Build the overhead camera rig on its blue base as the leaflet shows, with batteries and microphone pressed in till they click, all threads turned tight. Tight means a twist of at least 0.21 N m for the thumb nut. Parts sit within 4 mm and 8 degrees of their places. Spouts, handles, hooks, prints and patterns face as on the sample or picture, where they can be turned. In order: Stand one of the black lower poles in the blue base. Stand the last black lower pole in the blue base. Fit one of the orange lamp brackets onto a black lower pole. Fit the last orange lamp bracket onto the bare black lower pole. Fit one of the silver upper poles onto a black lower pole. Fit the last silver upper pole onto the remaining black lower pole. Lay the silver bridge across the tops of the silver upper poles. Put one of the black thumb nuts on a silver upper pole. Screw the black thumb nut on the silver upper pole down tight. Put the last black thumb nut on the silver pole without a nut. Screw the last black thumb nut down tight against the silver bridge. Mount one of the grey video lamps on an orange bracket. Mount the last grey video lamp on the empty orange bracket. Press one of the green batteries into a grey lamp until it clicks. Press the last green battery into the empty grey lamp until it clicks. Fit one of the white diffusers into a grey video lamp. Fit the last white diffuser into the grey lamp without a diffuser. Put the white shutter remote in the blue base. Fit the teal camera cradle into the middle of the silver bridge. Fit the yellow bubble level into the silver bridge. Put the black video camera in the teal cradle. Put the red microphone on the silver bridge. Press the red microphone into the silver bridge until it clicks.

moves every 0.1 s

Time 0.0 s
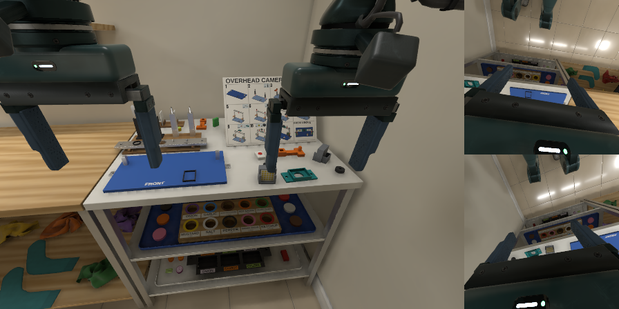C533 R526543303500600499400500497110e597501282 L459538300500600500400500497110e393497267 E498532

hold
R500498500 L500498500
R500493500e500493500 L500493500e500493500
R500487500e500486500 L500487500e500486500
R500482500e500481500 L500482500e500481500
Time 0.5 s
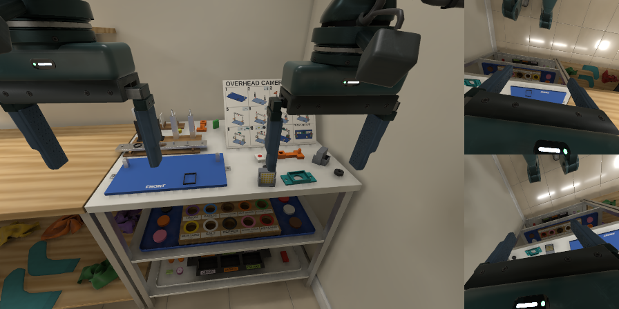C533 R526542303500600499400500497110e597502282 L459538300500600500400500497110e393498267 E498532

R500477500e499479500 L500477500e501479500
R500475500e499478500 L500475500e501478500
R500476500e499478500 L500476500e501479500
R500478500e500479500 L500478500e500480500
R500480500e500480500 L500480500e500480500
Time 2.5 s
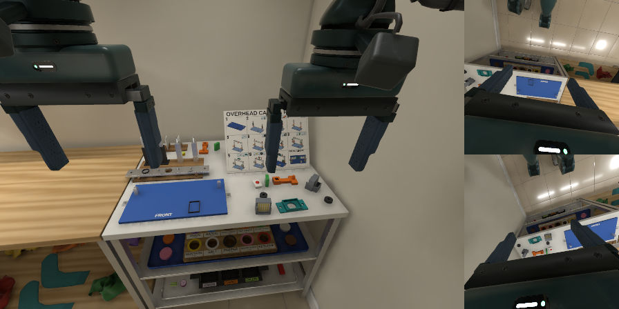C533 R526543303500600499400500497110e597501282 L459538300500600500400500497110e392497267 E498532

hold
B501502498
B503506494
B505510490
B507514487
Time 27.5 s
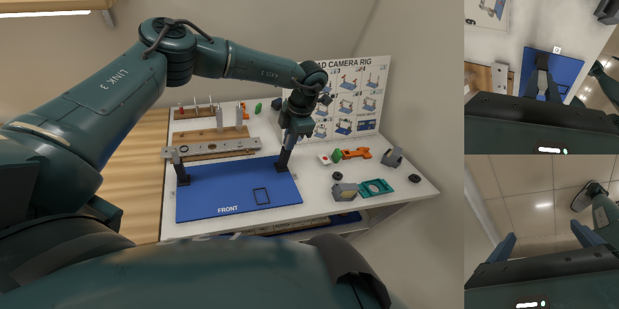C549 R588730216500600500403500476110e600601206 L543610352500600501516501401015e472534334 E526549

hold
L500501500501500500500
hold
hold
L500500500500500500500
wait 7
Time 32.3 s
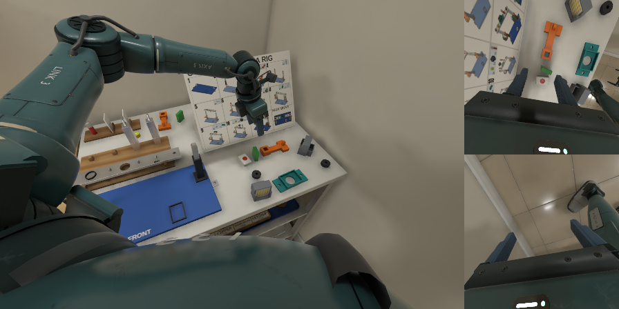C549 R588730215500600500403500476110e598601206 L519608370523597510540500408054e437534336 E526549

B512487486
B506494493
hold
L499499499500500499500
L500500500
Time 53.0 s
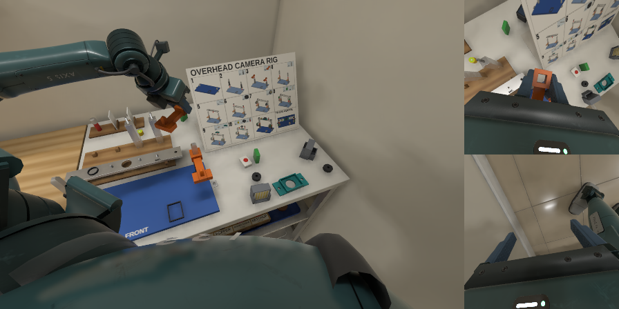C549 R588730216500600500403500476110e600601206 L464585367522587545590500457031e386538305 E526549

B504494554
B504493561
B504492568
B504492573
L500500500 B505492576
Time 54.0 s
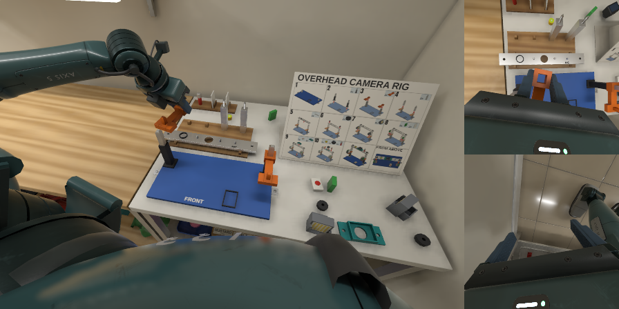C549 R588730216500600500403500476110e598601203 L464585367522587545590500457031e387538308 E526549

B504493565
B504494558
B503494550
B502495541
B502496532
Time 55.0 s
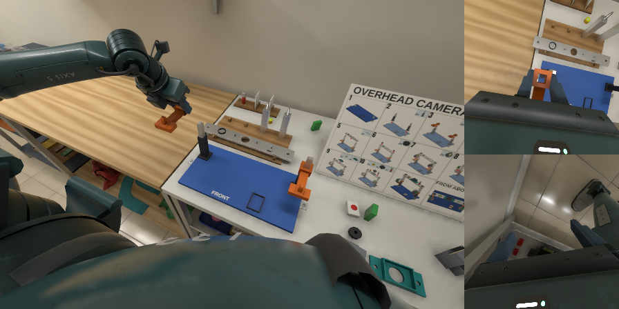C549 R588730216500600500403500476110e599601206 L464585367522587545590500457031e386538305 E526549

hold
hold
L497508504
L495516507
L496518507
L498515504
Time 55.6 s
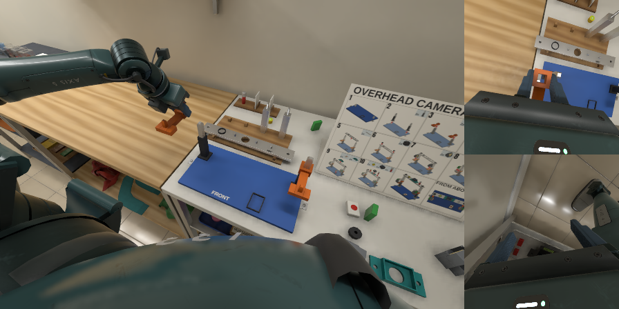C549 R588730215500600500403500476110e600601206 L462591369522587545590500457031e386539305 E526549

L499509501
hold
L500500500500499500500
hold
hold
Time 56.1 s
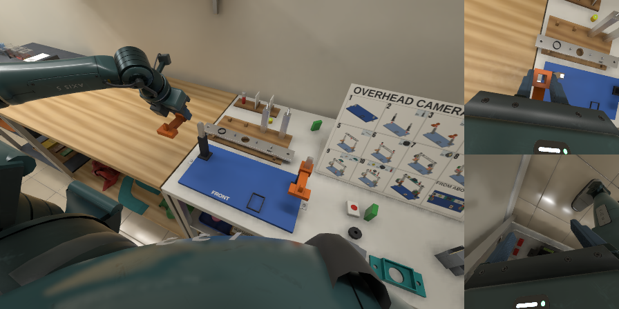C549 R588730216500600500403500476110e599601206 L462593369521587545590500457031e386539305 E526549

hold
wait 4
L509500499
L518501498499501500500
L523501497499501501500
L523502497
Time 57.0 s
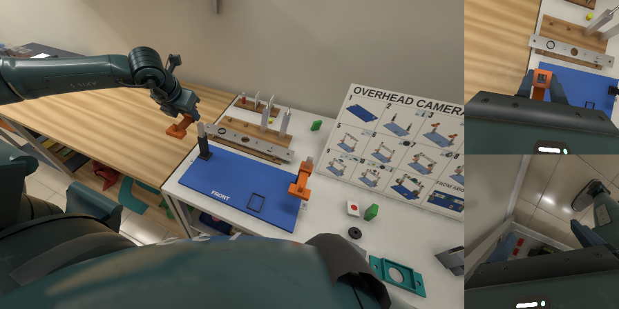C549 R588730216500600500403500476110e599601206 L469593368521587544590500456031e389538310 E526549

L519503497
L513504498500501500500
L506506499
L502507500
L500508500
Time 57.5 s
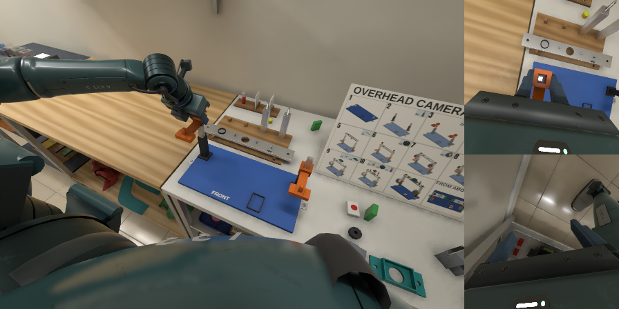C549 R588730216500600500403500476110e600601206 L475597367522587544590500456031e394538314 E526549

L499509500
L499511500
L500512500
L500512500
L500513500
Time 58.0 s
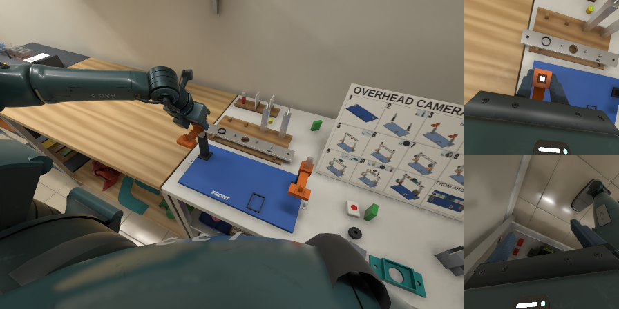C549 R588730216500600500403500476110e599601206 L475603367522587544590500456031e394540315 E526549

L500513500
L500513500
L500512500e503500504
L500511500e503499503
L500509501
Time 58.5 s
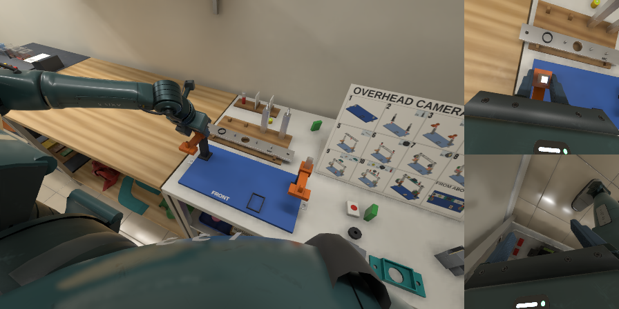C549 R588730216500600500403500476110e599601206 L475610367522587544590500456031e395540316 E526549

L500507500
L500503500
hold
hold
L500501500500500500515
hold
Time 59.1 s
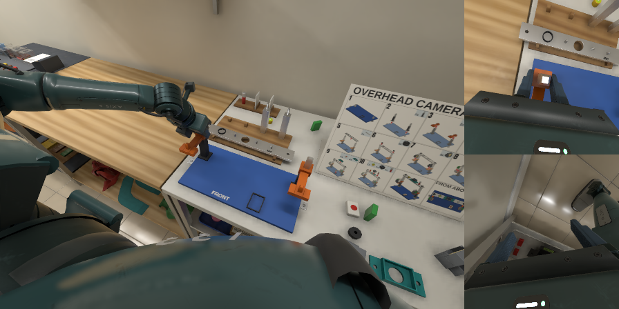C549 R588730216500600500403500476110e599602206 L475611367522587544590500456036e395541316 E526549

hold
hold
L500500500
hold
L499496498
L497488494
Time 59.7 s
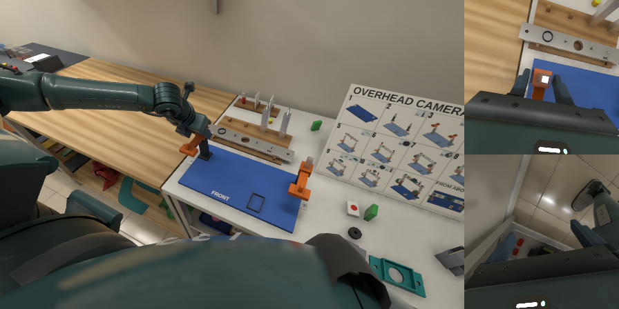C549 R588730215500600500403500476110e599601206 L474610367522587544590500456046e395541316 E526549

L496480491
L497475490499500500500
L507472496
L524471509498500501500
L537473520497500502500
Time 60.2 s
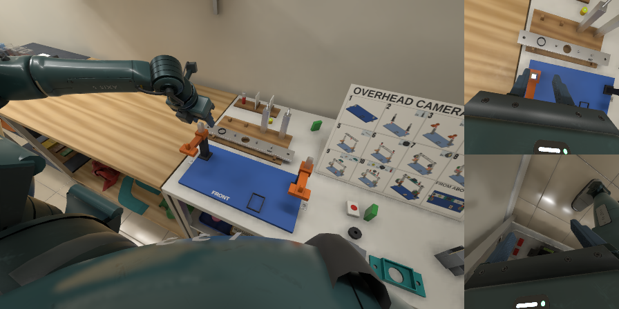C549 R588730216500600500403500476110e599602206 L480595367521588542590500456046e396538316 E526549

L544475527497500502500e543484533
L547479529497500501500e549484531
L549483529497500501500e555485528
L551490529497500502500e558490524
L552497528497500502500
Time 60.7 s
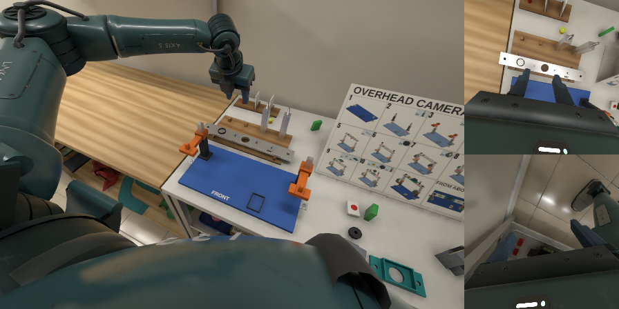C549 R588730216500600500403500476110e600601206 L507586382517591537590501456046e424530333 E526549

L551503527497501501500
L549509527497501501500
L541516524498500501500
L528524519
L515526515500500500500
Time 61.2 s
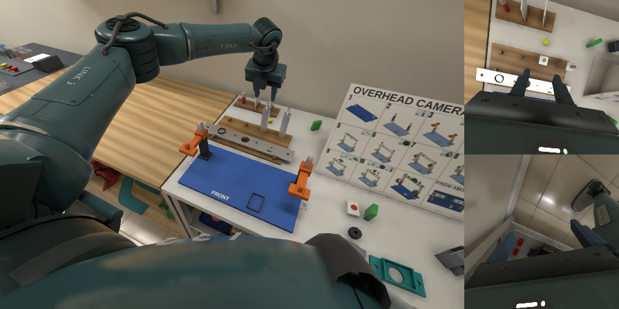C549 R588730216500600500403500476110e599601206 L528593394516593532589500455046e454535337 E526549

L506522511
L502515506
L500507503
hold
hold
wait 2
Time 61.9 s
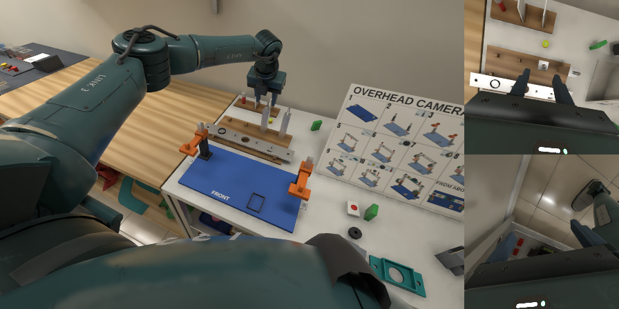C549 R588730216500600500403500476110e599601206 L530599397516593532589500455046e459539337 E526549

L502508500
L504516501
L505521504
L504523507
L504523508
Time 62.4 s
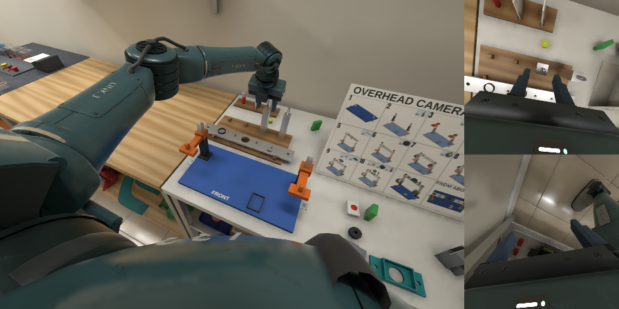C549 R588730216500600500403500476110e599601206 L532608398516593532589500455046e463544336 E526549

L504523508
L504520507
L503517506
L502513505
L501508503
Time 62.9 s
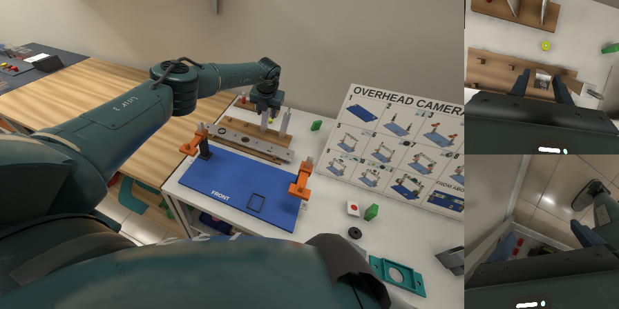C549 R588730216500600500403500476110e600601206 L533618402516593532589500455046e471551333 E526549

L500504501
hold
hold
L500500500500500501460
L500500500500500501460
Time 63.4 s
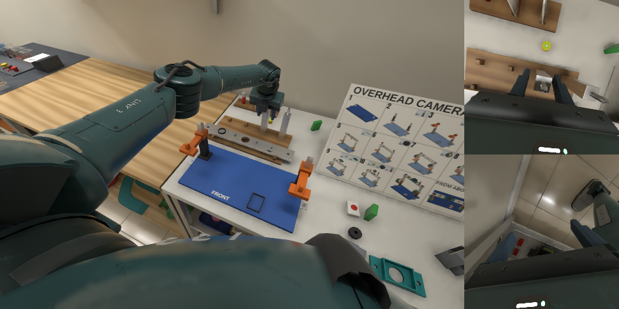C549 R588730216500600500403500476110e600601206 L534619402515593532589501455041e472551333 E526549

L501500500500500500460
L500500501500500500463
L500500500
hold
hold
hold
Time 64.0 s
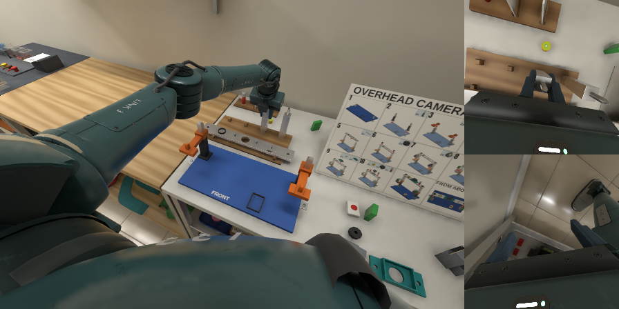C549 R588730216500600500403500476110e600601206 L534619402515593532589501455024e473551333 E526549

L500491500
L500481500
L498472499
L495469496
L484467489
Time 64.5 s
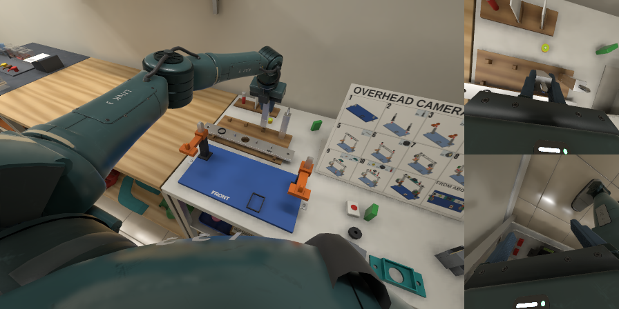C549 R588730216500600500403500476110e599601206 L533609401515593532589501455024e468545335 E526549

L472468481
L462470474
L458472470500499499500
L456473469
L455473469e445482489
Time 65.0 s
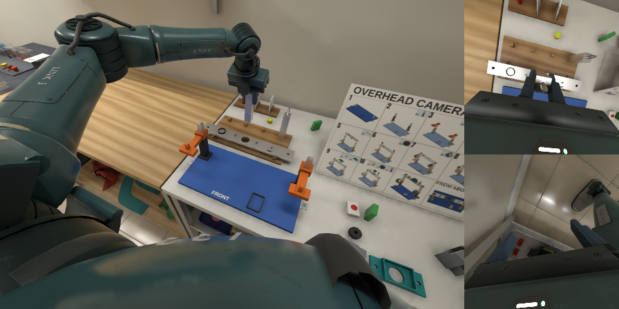C549 R588730216500600500403500476110e600601206 L513592388516593533590500456024e436534336 E526549

L455473468
L455474468
L456473469
L457473470499499500500
L460476472
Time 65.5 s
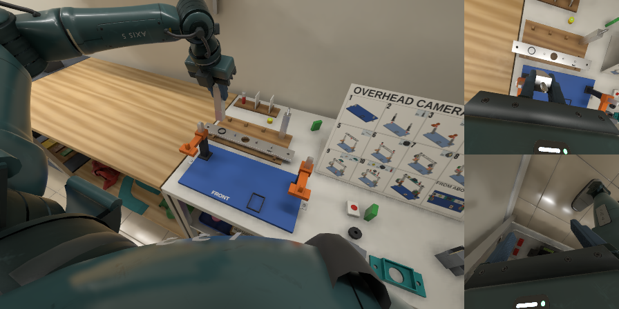C549 R588730216500600500403500476110e599601206 L488578371516593533590500457024e409529325 E526549

L466481476
L477491484
L488501492
L496503497
L499502499
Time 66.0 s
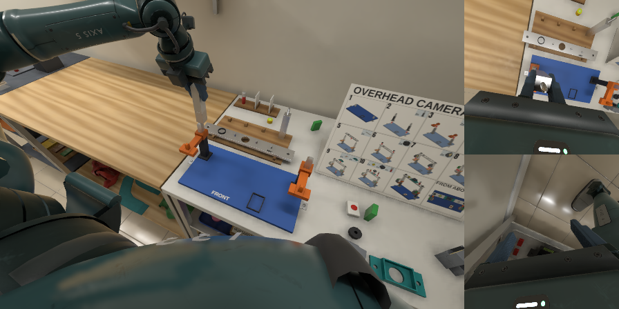C549 R588730215500600500403500476110e599601206 L477574364516593532590500457024e399530318 E526549

hold
hold
hold
L499500500
hold
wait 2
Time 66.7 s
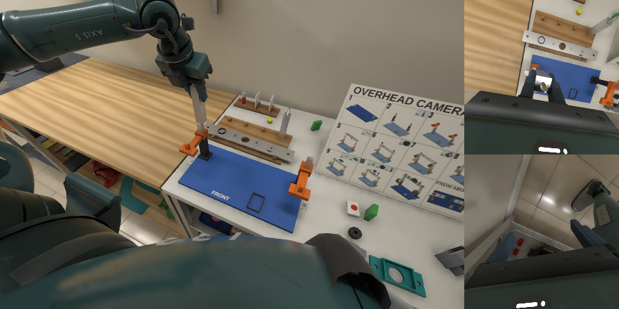C549 R588730216500600500403500476110e600601206 L477574364516593532590500457024e398531318 E526549

L497501506
L494502512499501500500
L494505511
L496506507
L499506503
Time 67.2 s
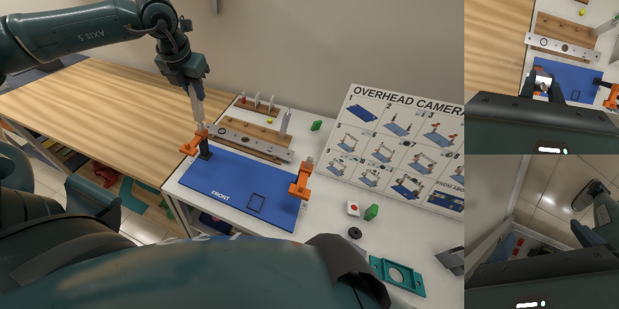C549 R588730215500600500403500476110e600601206 L475576368516594531590500456024e398532318 E526549

L500507501
L500508500500500501500
L500509500e500499500
L500511500e500500500
L500511500e498502499
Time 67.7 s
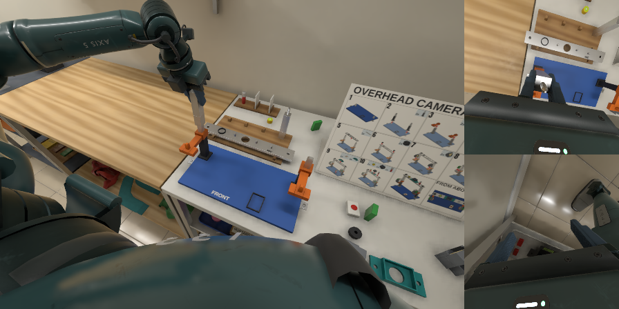C549 R588730216500600500403500476110e600601206 L475580368515594531590500456024e398532318 E526549

L500512500e498502499
L500512500
L500509500
L500506500
hold
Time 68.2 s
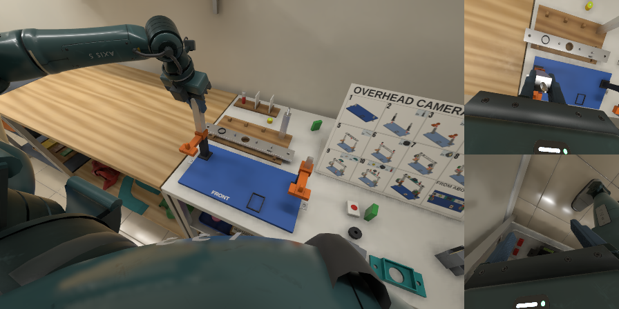C549 R588730216500600500403500476110e600601206 L475587368515594531590500456024e398533318 E526549

hold
hold
L500500500500500500514
hold
hold
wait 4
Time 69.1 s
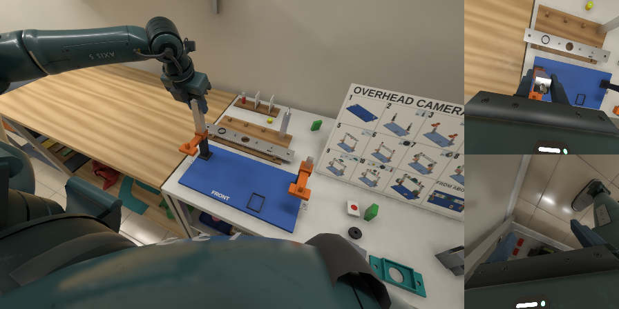C549 R588730216500600500403500476110e600601206 L475587368515594531590500456037e398533318 E526549

hold
L499496499
L498488496
L497481493
L496477492
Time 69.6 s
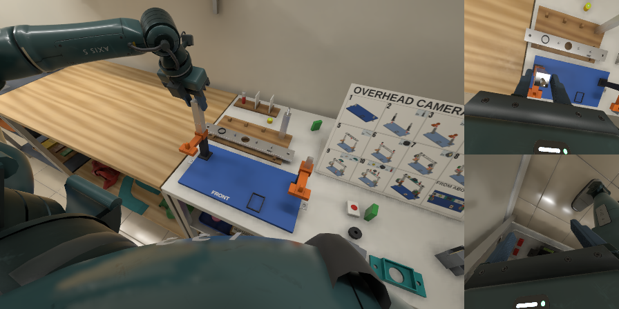C549 R588730216500600500403500476110e600601206 L474582367515594531590500456038e397532317 E526549

L496476492
L496476492
L500475493
L508474494502500499500
L523482500503500498500
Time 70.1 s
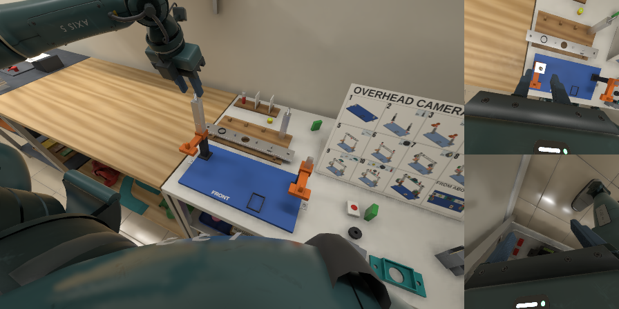C549 R588730216500600500403500476110e600601206 L474568363516593532590500456038e396530316 E526549

L541496509505500498500e526488520
L553507516506500497508e536489525
L556512518507500496500e540494525
L555516517509500496500e542498523
L554520515509500496500
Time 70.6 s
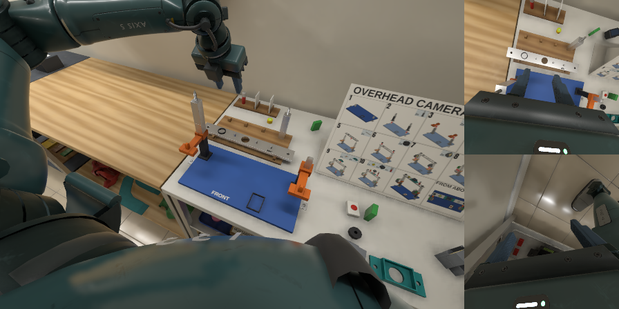C549 R588730216500600500403500476110e600601206 L501571370521588543590500456046e416525328 E526549

L552524513509500495500
L551528512509500495500
L549532511509500496500
L547534509509500496500
L545535509508500496500
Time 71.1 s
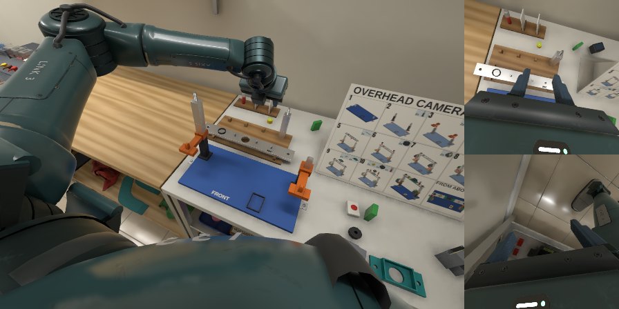C549 R588730216500600500403500476110e599601206 L529587375527578556590501456046e439532336 E526549

L542535510507500496500e540520504
L534533513506500497500
L524528516505500498500
L514523517
L508517514501500499500
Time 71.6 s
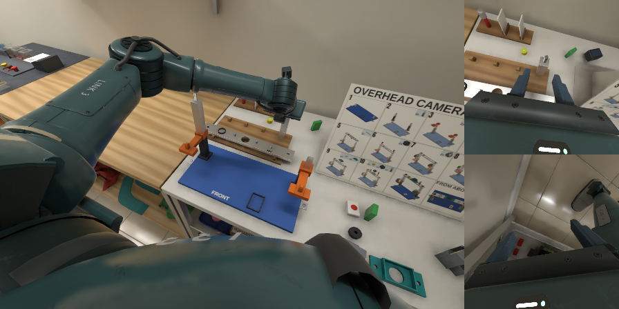C549 R588730216500600500403500476110e600601206 L545603382531571563590501456046e456543337 E526549

L504510509
L502505504
hold
hold
hold
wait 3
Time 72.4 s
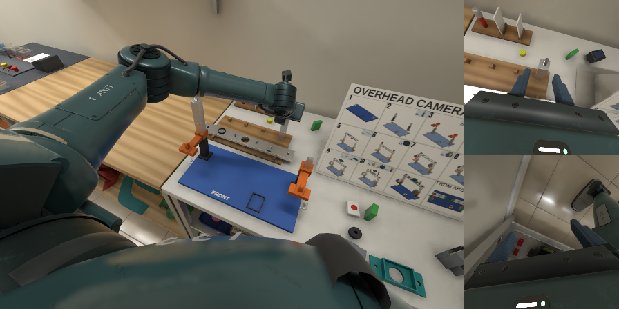C549 R588730216500600500403500476110e600601206 L546606385531571563590500456046e458545337 E526549

L503507505500501500500
L507514509500502500500
L509518513
L509518515
L508516515
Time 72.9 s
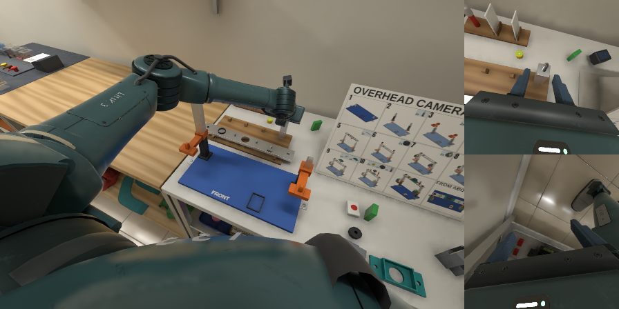C549 R588730216500600500403500476110e600601206 L550613390532571563589500454046e463549335 E526549

L506514512
L504510509
L503507506
L502503503
hold
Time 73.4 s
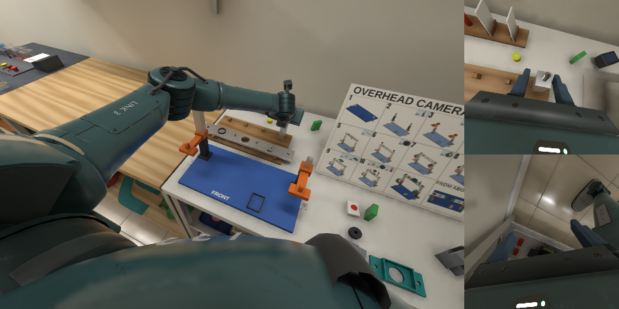C549 R588730216500600500403500476110e600601206 L552618395532571563589500454046e468553334 E526549

hold
L500500500500500500460
L500500500500500500460
L500500500500500500461
hold
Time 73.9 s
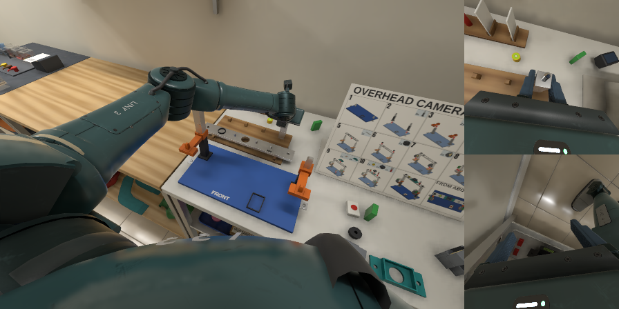C549 R588730216500600500403500476110e600601206 L552618395532571563589500454024e468553334 E526549

hold
hold
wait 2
L500491500
L500480499e496486503
L500471497e494481504
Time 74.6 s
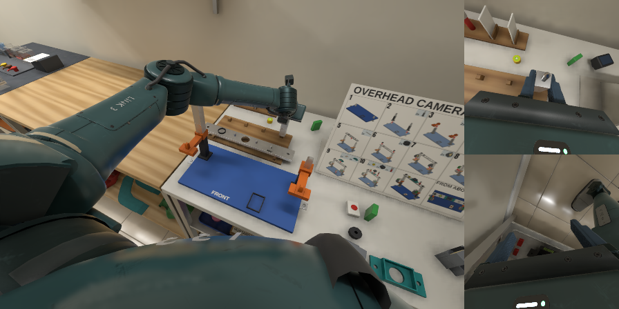C549 R588730215500600500403500476110e600601206 L552612394532571563589500454024e467550334 E526549

L499468493e491480504
L499466479
L499465464
L498466454500499500500
L497468448
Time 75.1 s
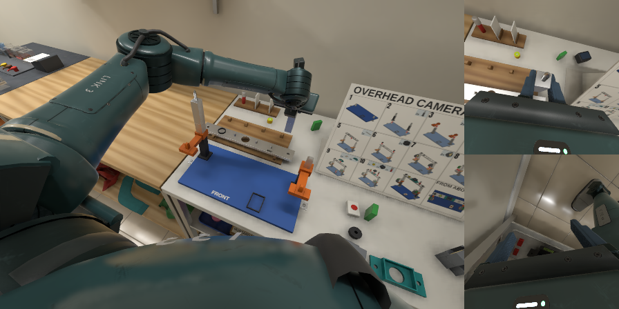C549 R588730216500600500403500476110e600601206 L551594377532571563589500455024e460539336 E526549

L497470446500499500500e494479500
L498469445e501478498
L498469445500499500500e505479497
L497471446
L498472451500499500500
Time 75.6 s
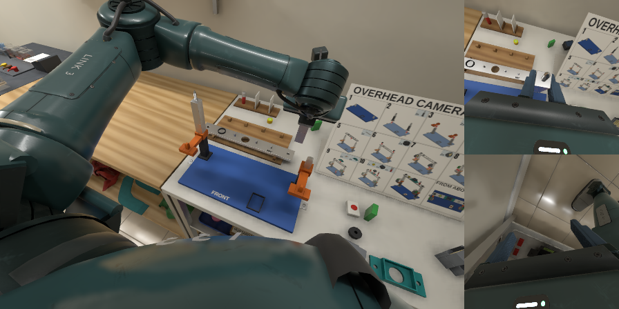C549 R588730216500600500403500476110e600601206 L549578348531571564590500456024e460528336 E526549

L498478457
L499489470
L500500484
L500503494
hold
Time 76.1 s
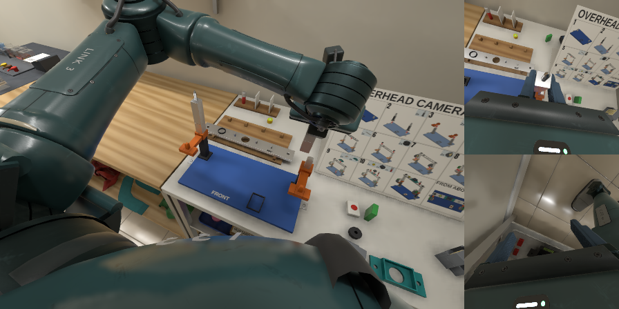C549 R588730215500600500403500476110e600601206 L549574337531571564590500457024e464525334 E526549

L500500499
hold
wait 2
L505501494
L510502488
L509503488
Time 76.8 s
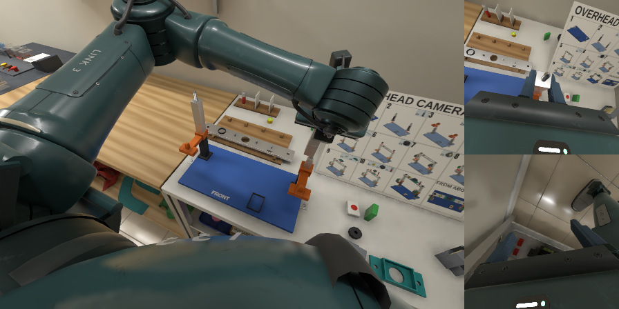C549 R588730215500600500403500476110e600601206 L551575334531571564590500457024e467525334 E526549

L506505491
L503506496
L501507499
L500508500
L500509500e501502500
